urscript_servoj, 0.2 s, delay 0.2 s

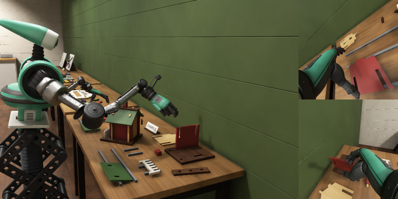R joints 56 39 -38 88 7 -90 120, 669 -359 201, 65 3 -76, 6 -100 1, 28, tips 15 25 125, 24 68 125, 6 68 125, -10 41 64, -22 39 58. L joints -1 27 13 131 23 -85 16, 441 324 103, 8 0 -100, -99 -13 -8, 96, tips 15 30 113, 21 -123 113, 4 -123 114, -13 -124 110, -29 -120 89. Torso joints 259. Base. Camera -7 -1483 576, 42 88 -23, 90 -43 2
servoj([0.9769, 0.6883, -0.6594, 1.5421, 0.1193, -1.5752, 2.0870]) # right
rq_move(181) # right
set_thumb([0.015, 0.025, 0.125]) # right
set_index([0.024, 0.068, 0.125]) # right
set_middle([0.006, 0.068, 0.125]) # right
set_ring([-0.010, 0.041, 0.064]) # right
set_little([-0.022, 0.039, 0.058]) # right
servoj([-0.0088, 0.4792, 0.2268, 2.2928, 0.4086, -1.4863, 0.2714]) # left
rq_move(0) # left
set_thumb([0.015, 0.030, 0.113]) # left
set_index([0.021, -0.123, 0.113]) # left
set_middle([0.004, -0.123, 0.114]) # left
set_ring([-0.013, -0.124, 0.110]) # left
set_little([-0.029, -0.120, 0.089]) # left
set_torso([0.259])
set_base([0.000, 0.000, 0.0000])

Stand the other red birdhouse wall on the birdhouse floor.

servoj([0.9111, 0.7748, -0.7074, 1.8530, 0.0872, -1.5812, 1.9788]) # right
rq_move(180) # right
set_ring([-0.010, 0.040, 0.066]) # right
set_little([-0.021, 0.039, 0.059]) # right
servoj([-0.1194, 0.4517, 0.2388, 2.2857, 0.3735, -1.4223, 0.2657]) # left
